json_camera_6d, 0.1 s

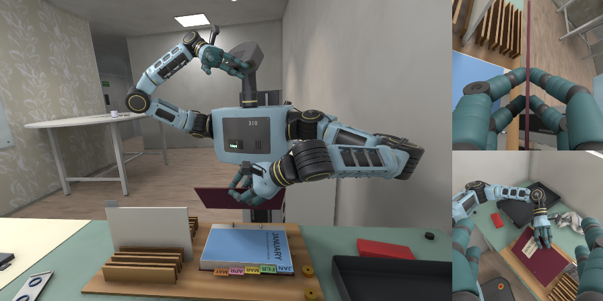R 3 -255 662, 54 62 -57, -78 11 -61, 112, tips 19 -66 131, 19 66 131, -19 66 131, -19 -66 131. L 32 108 569, -63 39 67, 5 -84 54, 0, tips 18 6 130, 19 -6 131, -19 -7 131, -19 6 130. Base. Camera 438, -6 -97 -24
{"right": {"position": [0.003, -0.255, 0.662], "rotation": [0.316, -0.778, -0.543, -0.783, 0.109, -0.612], "gripper": 0.112, "thumb": [0.019, -0.066, 0.131], "index": [0.019, 0.066, 0.131], "middle": [-0.019, 0.066, 0.131], "ring": [-0.019, -0.066, 0.131]}, "left": {"position": [0.032, 0.108, 0.569], "rotation": [-0.778, -0.372, -0.506, 0.051, -0.840, 0.540], "gripper": 0.000, "thumb": [0.018, 0.006, 0.130], "index": [0.019, -0.006, 0.131], "middle": [-0.019, -0.007, 0.131], "ring": [-0.019, 0.006, 0.130]}, "base": [0.000, 0.000, 0.000]}

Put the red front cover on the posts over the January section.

{"right": {"position": [0.003, -0.254, 0.661], "rotation": [0.315, -0.778, -0.543, -0.783, 0.110, -0.612], "gripper": 0.112, "thumb": [0.019, -0.066, 0.131], "index": [0.019, 0.066, 0.131], "middle": [-0.019, 0.066, 0.131], "ring": [-0.019, -0.066, 0.131]}, "left": {"position": [0.041, 0.147, 0.542], "rotation": [-0.787, -0.186, -0.588, 0.008, -0.956, 0.293], "gripper": 0.000, "thumb": [0.018, -0.017, 0.114], "index": [0.019, 0.029, 0.103], "middle": [-0.019, 0.028, 0.103], "ring": [-0.019, -0.028, 0.104]}, "base": [0.000, 0.000, 0.000]}
